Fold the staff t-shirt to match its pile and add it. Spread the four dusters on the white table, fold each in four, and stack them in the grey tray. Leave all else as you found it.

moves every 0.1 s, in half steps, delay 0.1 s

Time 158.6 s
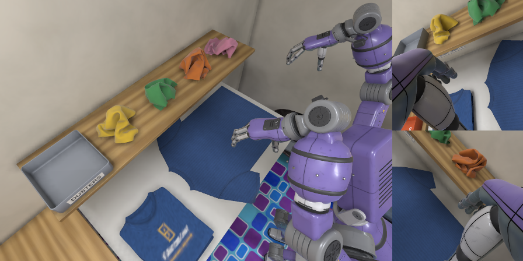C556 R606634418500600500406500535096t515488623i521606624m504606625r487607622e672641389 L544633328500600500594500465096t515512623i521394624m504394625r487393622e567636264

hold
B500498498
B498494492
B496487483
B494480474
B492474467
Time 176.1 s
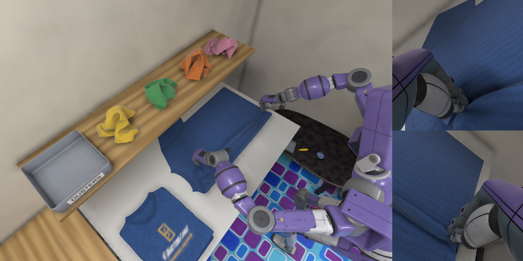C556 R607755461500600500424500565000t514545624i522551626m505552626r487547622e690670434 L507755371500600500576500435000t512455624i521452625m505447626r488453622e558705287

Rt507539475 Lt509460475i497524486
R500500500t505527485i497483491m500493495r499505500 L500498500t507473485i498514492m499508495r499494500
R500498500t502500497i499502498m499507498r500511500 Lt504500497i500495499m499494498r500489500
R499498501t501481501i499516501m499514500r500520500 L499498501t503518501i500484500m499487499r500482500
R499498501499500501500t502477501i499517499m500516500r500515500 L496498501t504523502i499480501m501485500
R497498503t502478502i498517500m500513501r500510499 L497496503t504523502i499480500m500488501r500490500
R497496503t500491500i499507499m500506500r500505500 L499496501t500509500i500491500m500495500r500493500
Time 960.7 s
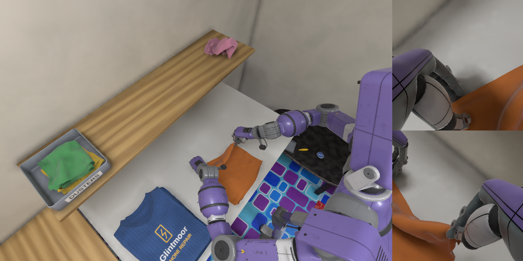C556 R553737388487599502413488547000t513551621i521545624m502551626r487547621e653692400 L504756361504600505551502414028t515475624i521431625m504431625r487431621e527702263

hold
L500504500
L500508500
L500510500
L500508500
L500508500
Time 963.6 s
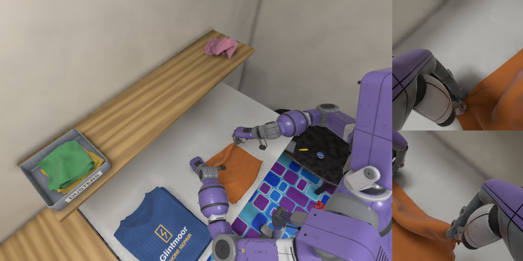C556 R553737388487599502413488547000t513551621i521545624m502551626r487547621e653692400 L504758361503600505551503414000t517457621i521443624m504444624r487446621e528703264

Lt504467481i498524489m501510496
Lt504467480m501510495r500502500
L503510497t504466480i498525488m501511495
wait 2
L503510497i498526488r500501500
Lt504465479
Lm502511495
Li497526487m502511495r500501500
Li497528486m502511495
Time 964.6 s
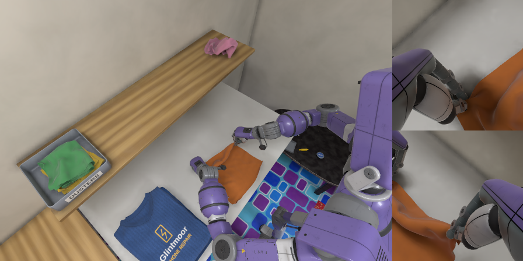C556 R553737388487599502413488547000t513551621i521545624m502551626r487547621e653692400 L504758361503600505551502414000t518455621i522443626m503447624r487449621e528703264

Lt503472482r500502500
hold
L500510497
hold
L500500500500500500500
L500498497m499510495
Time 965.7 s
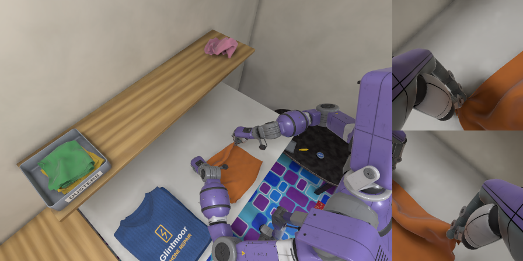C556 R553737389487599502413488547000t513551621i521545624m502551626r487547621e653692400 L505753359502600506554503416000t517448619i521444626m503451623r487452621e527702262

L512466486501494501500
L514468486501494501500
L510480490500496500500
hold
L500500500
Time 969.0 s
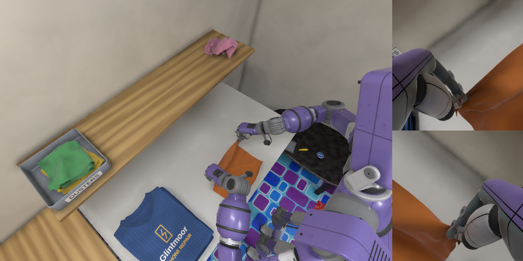C556 R557732391487599501413488548000t513551621i521545624m502551626r487547621e658688402 L520731341496599512568512427000t517447619i521444626m503451623r487452621e528700243

L497502494
hold
hold
R500500503
hold
hold
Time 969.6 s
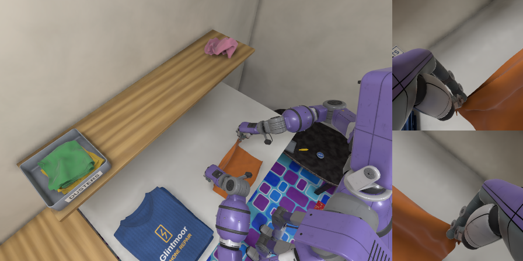C556 R558732392487599501413488548000t513551621i521545624m502551626r487547621e658688402 L520731340496599512568512427000t517447619i521444626m503451623r487452621e528699242

R500500500
hold
R504500496 L503500497
R512500492 L510500493
R522502485 L522500485501500501500
R530504480500498503500 L530504480
R535506475 L535506475501500501500
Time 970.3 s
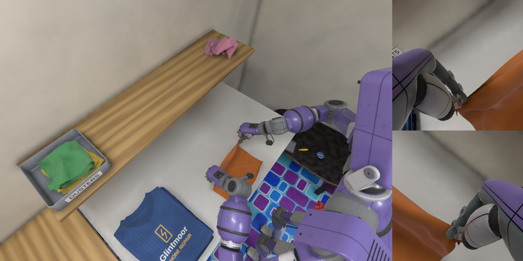C556 R560732391487599501413488548000t513551621i521545624m502551626r487547621e660688402 L522731338495599513568512427000t517447619i521444626m503451623r487452621e528700240

R537508475501498501500 L537510475501502501500
R536510474501498501500 L536510477503502503500
R535514475501498501500 L535514478e509502475
R535518475 L535518478501502501500
R535520475501498501500 L535520478501504501500
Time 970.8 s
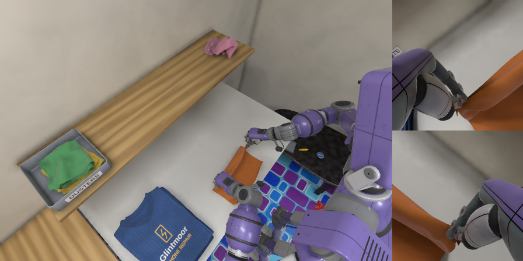C556 R569734384485599502413485546000t513551621i521545624m502551626r487547621e669687400 L531734332494599515567515427000t517447619i521444626m503451623r487452621e532701234

R533522477 L530522480
R532526478500500503500e526496492 L530526480501502501500
R530528480500500503500 L529530481501502501500
R529532481503498503500 L529534481501502501500
R524536482 L524536485501504501500
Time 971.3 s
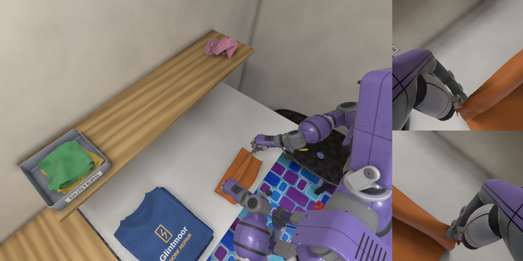C556 R577740378483598503413483546000t513551621i521545624m502551626r487547621e676687398 L539740327493598516565517426000t517447619i521444626m503451623r487452621e536702228

R519536485500498503500 L519536488503504503500
R514540489500500503500 L514538489
R514542492503500503500 L513542490504502502500
R510540493 L511542495
R504530496501498501500 L506532497501502501500
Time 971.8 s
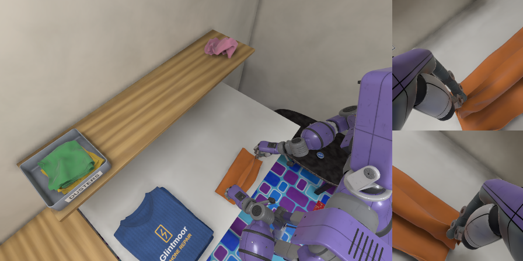C556 R582750375480598504413481545000t513551621i521545624m502551626r487547621e680690394 L544750324492598519562520424000t517447619i521444626m503451623r487452621e541704223

R501520499 L501520499
hold
hold
hold
hold
Rt507528482i497481489m503488493r500502501 Lt503478486i498525488m502505497r500499500
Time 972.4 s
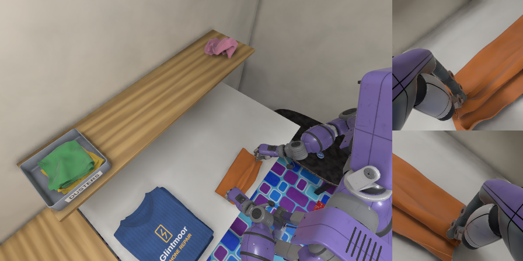C556 R583754374480598504412480544000t513551621i521545624m502551626r487547621e681692393 L545754323491598519562521424000t517447619i521444626m503451623r487452621e543705222

Rt504508495i499497497m502499497r500510501 Lt501496497i499511495m501496500r499491501
Rt502483503i501517503m502512500r500517501 Lt499519504i500494499m500485502r500486500
Rt502473504i501519502m502517501r500518500 Lt497528506i500488500m500484502r500484500
Rt502468505i500518502m501517500r501509499 Lt497530506i500490500m500482503r501490499
Ri499513500m502510499r500507499 Lt499516502i500493500m500491501r500492500
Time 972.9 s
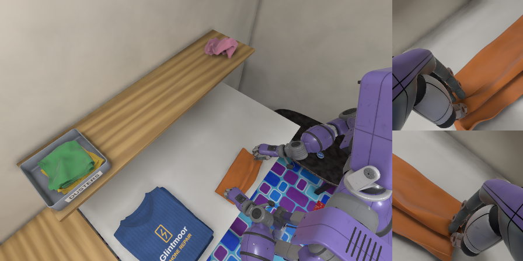C556 R583754374480598504412480544012t514535623i522560626m503565626r487564622e681692393 L545754323491598519562521424016t515467623i521435626m504436625r487437622e543705222

Rt500494500m501502499r500504500 Lt500504500m500497500
Rt500502500m501499500 Lt500499500
Lm500501500
Lt500499500m500501500
hold
R503500500
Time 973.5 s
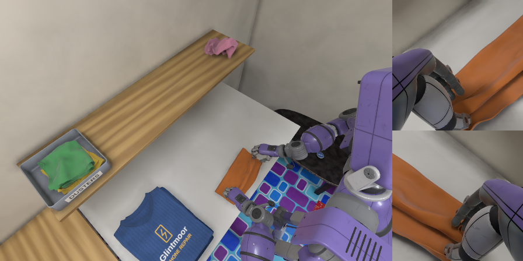C556 R583754374480598504412480544028t515525624i521568625m504569625r487569622e681692393 L545754323491598519562521424029t515475624i521432625m504431625r487431621e543705222

L500500497
R504500499 L503500497
R504498496499500499500 L504500496499500499500
R507498496496500496500 L506498494496502496500
R507498496497500494500 L506498492494502494500
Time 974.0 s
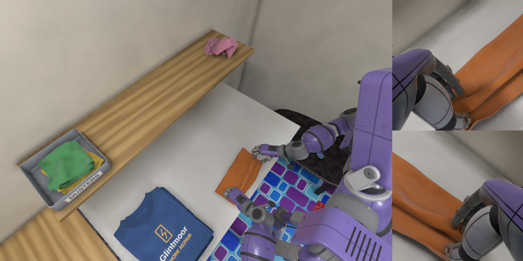C556 R584754374480598504412481544028t515525624i521568625m504569625r487569622e681691393 L545754323492598519562520424028t515475624i521432625m504431625r487431621e543705222

R510498493497500494500 L509498492496500496500
R512496489497500494500 L512496489496500498500e494496500
R514494489 L513494488496500498500
R513490490499500496500 L510490488496500496500
R513486493497500494500 L509486489496500496500
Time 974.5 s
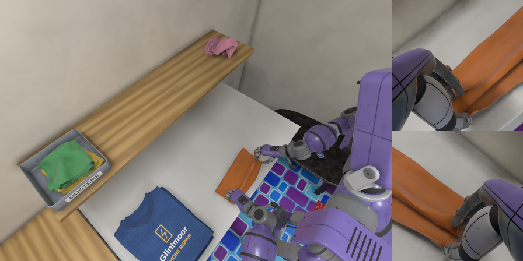C556 R587753372485599502412485544028t515525624i521568625m504569625r487569622e682690394 L548753320495599515562515423028t515475624i521432625m504431625r487431621e542703221

R507478499 L503478494
R500472506 L494472500
R490464512 L486464505
R484460521e490476518 L478460512499500499500
R485466517 L480466514
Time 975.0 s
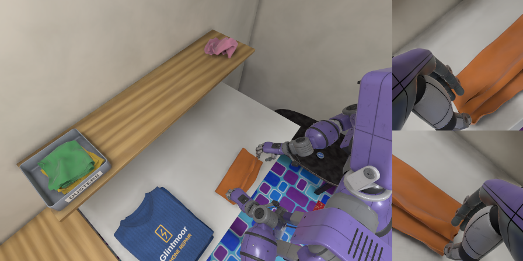C556 R587746373487599501411488544028t515525624i521568625m504569625r487569622e682687395 L547746319496599513562513422028t515475624i521432625m504431625r487431621e540701221

R493482510 L488482508
hold
R500500500
hold
R492500500 L498500507501500501500
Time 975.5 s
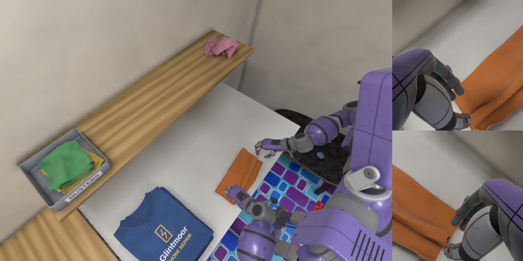C556 R586743375487599501411488544028t515525624i521568625m504569625r487569622e681684397 L545743321497599513562512422028t515475624i521432625m504431625r487431621e537700223

R480502497501500504500 L498502518504502502500
R466506493503498509500 L496506531507504504500
R454510492503498511500 L497510544510504504500
R446512490501500513500 L497512549511506506500
R446516490502500514500 L497516549514506506500
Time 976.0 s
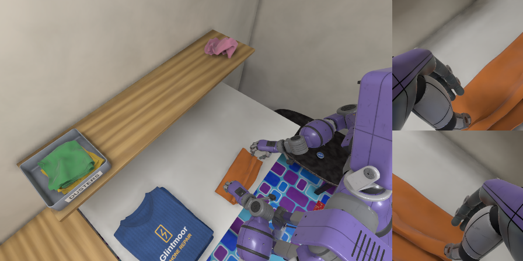C556 R578744373481598502412482543028t515525624i521568625m504569625r487569622e677689396 L544744328494598519560518422028t515475624i521432625m504431625r487431621e538703226

R452520490503500511500 L499520545513506505500
R455524490503500509500 L500524544508504503500e506520530
R458526490501500507500 L499526542506502503500
R463530493 L499530537
R473532492 L504532527
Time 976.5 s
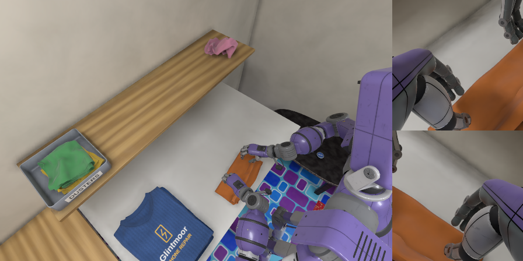C556 R565750371473596503414474543028t515525624i521568625m504569625r487569622e669700392 L544750340492596526556526421028t515475624i521432625m504431625r487431621e541709234

R492526491 L507526510
R503518489 L511518497
R512510489 L513508490
R513502490 L513502490
R514500489 L513500488
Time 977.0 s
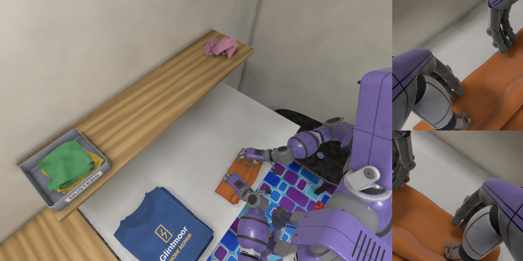C556 R565755369473596503414474543028t515525624i521568625m504569625r487569622e667704389 L546755341492596526556526421028t515475624i521432625m504431625r487431621e544713236

R514500486e507496502 L516500485
R519500485 L517500483
R520500484 L520500484
R524500482 L522500482
R526500481 L523500481
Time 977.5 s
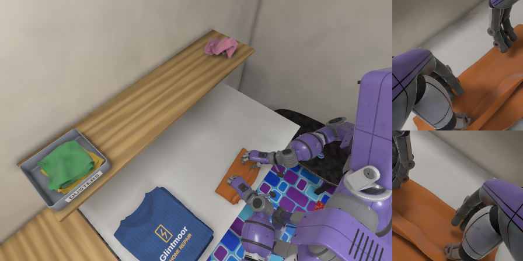C556 R569755365473596503414474543028t515525624i521568625m504569625r487569622e669704389 L551755337492596526556526421028t515475624i521432625m504431625r487431621e546713233

R527500479 L525500479
R525500479 L523502481e505498487
R520500484 L520502484e503496489
R513500490 L510500490e503498494
hold
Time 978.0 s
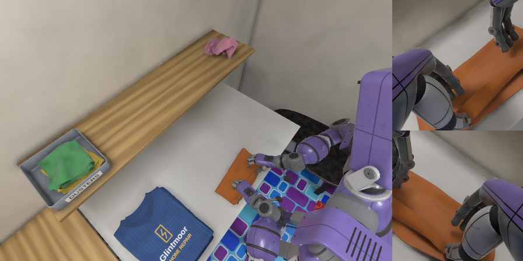C556 R575755360472596503414474543028t515525624i521568625m504569625r487569622e674704387 L556755333492596526556526421028t515475624i521432625m504431625r487431621e548713229

R501502499 L501500499
hold
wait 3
R503500497499500496500 L501500499494502497500
R507500496497498489500 L506500494490502496500
R512500492495496483500 L507500490486504491500
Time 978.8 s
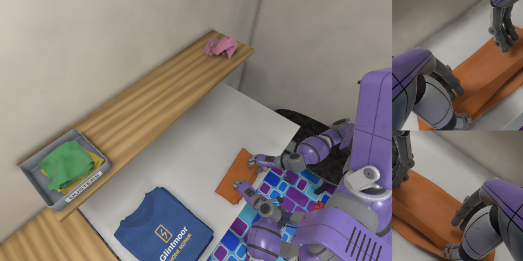C556 R576755360474596503413475543028t515525624i521568625m504569625r487569622e674704387 L557755332493597525556525421028t515475624i521432625m504431625r487431621e548713229

R514500492495496480500 L509502489482504490500
R516502490493496479500 L509502486479504490500
R516500490493496479500 L512500486479506490500
R517500492495496480500 L510500488482506490500
R517500492495494480500 L509500486483504491500
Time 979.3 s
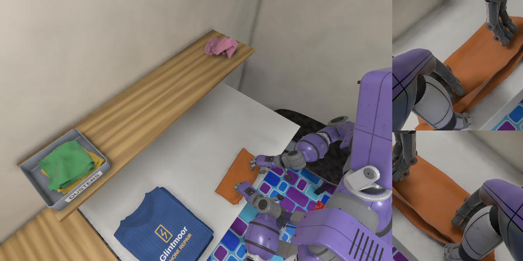C556 R580755357490599497409492541028t515525624i521568625m504569625r487569622e671702389 L559755329501599510554508416028t515475624i521432625m504431625r487431621e545712232

R517502492495494483500 L510502485485504493500
R517500492496496487500 L510500485486506494500
R517502492496496490500 L512502486490504496500
R517500492496496493500e501490510 L510502485494504497500
R516500493497496494500e503490509 L510500488496504496500
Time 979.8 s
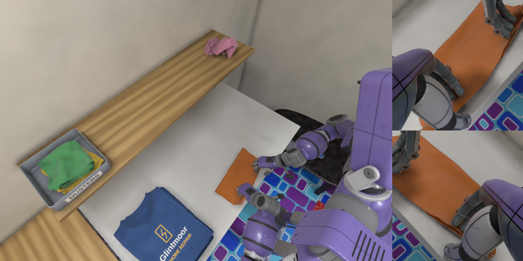C556 R585756355504600493407506537028t515525624i521568625m504569625r487569622e670701391 L562756324507600497551494414028t515475624i521432625m504431625r487431621e543711234

R511500495 L507500490
hold
R503502500
hold
hold
